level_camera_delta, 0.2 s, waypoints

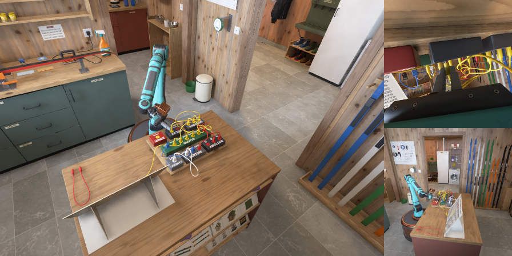R -103 898 982, 79 34 -51, 55 0 84, 12. Base. Camera 979, 3 67 74, 100 -4 0

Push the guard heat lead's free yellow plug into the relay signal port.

R500511500501500501488 B500500500
